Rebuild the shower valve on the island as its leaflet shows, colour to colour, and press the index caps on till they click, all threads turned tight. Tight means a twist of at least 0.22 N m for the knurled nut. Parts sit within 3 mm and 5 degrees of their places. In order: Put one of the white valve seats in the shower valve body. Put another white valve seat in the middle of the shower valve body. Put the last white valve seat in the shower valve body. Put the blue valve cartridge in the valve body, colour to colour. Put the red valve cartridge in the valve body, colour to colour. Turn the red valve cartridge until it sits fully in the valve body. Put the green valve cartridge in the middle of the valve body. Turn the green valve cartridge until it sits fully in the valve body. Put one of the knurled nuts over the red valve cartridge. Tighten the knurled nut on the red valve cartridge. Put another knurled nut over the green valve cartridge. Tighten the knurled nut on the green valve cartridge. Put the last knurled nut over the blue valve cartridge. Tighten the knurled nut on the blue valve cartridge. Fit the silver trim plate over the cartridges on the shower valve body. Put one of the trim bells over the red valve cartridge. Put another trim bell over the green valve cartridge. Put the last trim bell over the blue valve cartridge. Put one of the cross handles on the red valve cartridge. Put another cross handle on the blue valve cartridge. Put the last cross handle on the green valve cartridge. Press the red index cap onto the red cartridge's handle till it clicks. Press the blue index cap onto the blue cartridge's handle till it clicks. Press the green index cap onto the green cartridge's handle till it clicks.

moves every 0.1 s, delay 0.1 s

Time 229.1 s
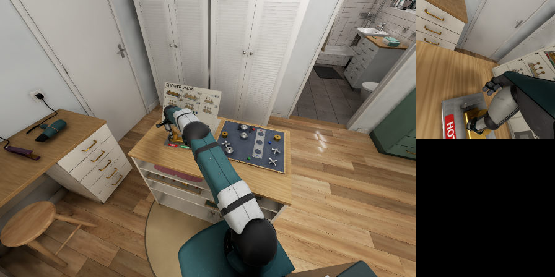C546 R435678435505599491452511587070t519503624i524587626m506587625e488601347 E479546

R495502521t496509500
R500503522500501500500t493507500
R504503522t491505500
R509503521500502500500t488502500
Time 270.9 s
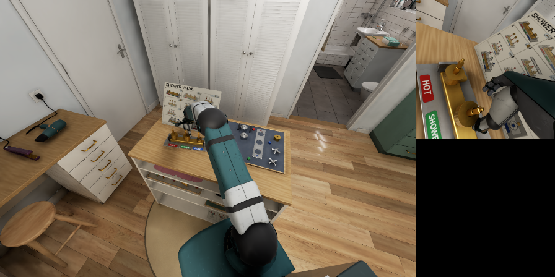C546 R465678434504599490465511593069t509504624i524588626m506587626e502582346 E479546

R491502491500498500500t507498500
R488502494499498500500t507500500
R486502498499498500500t505503500
R485502503500498500500
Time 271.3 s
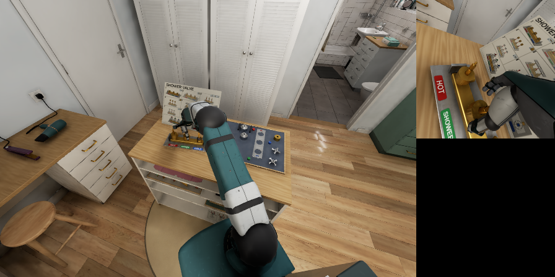C546 R461679430504599490463511592072t517501624i524588626m506587626e500581344 E479546

R485502507500498500500t502505501
R487502511t500505501
R490502514t499507501
R493502516t497507500
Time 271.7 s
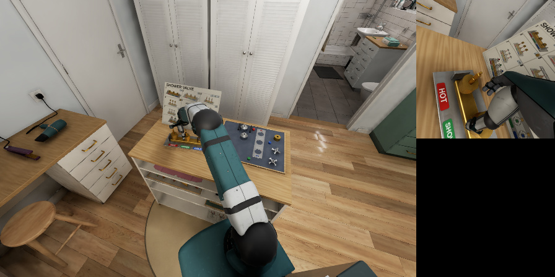C546 R456679434504599490461511591070t521503625i524588626m506587626e498585346 E479546

R496502517t495507500
R501502519t493507500
R506502518500501500500t492505500
R511503515500502500500t489503500
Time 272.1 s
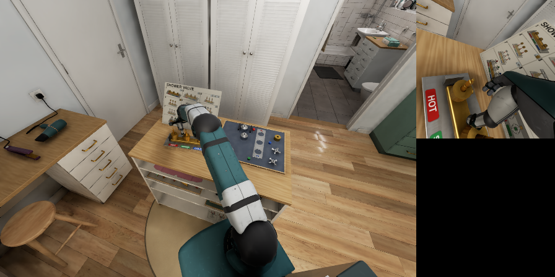C546 R456678439504599490462511592062t521511625i524588626m506587626e498591348 E479546

R514503511500502500500t489499499
R515503505500502500500t492495499
R515503500500502500500t495494499
R516502498500502500500t499493500
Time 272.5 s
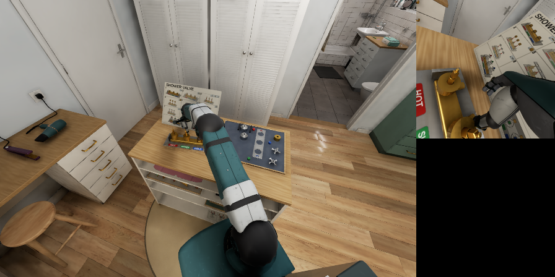C546 R464679440504599490466511593063t510510624i524588626m506587626e501590349 E479546

R515501493t501494500
R509501486t504497501
R501502480500499500500t505499501
R491502479499498500500
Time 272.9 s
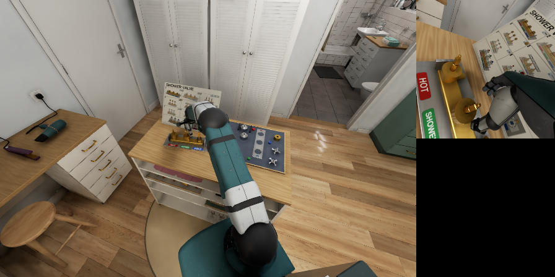C546 R467679434504599491466510594067t513505624i524588626m506587626e503581346 E479546

R488502484499497500500t502501500
R493502494
R497501501
hold
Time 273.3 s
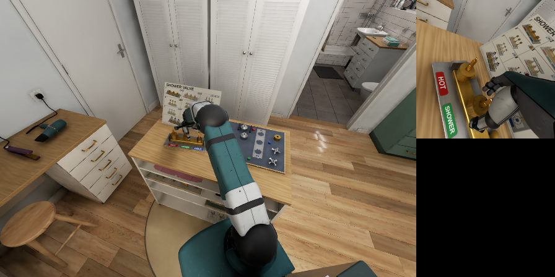C546 R465679429504599490464511593066t515506625i524588626m506587626e501578344 E479546

hold
hold
R498502502499495497500t500504500i500498500m500495500
R497502500498489493500i500491500
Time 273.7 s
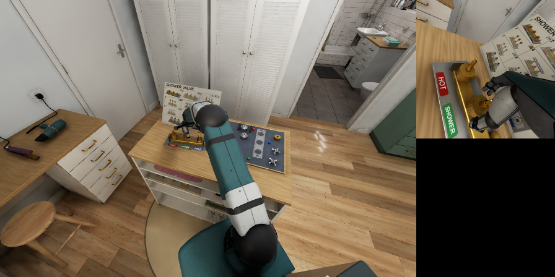C546 R464679429506599490461512591065t515507625i524587626m506587626e501579344 E479546

R496502498497483490500t500504500m500495500
R496502497496480488500t500504500i500497500m500495500
R496502498496481490500t500504500i500498500
R496501499497486493500t500501500m500499500
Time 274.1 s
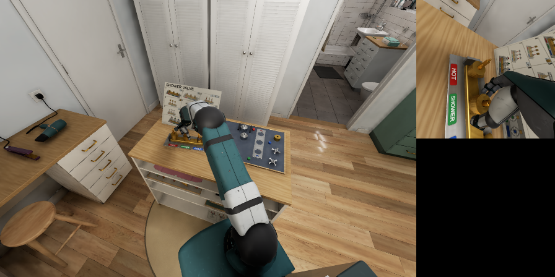C546 R464679426526596490439525576052t515513625i524580626m506580626e499582345 E479546

R498501501499493496500t500505499i499496499m500498499
Rt500502500i500498500
R499502503500500500500t500501500i500501500m501500500
Ri500502500m500501500
hold
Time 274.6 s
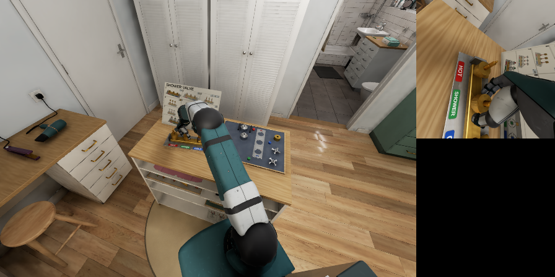C546 R464679426528595490437526573050t515515624i524579625m506579625e499582345 E479546

hold
hold
hold
hold
hold
hold
R499502504
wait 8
Rt500492500i500508500m500508500
hold
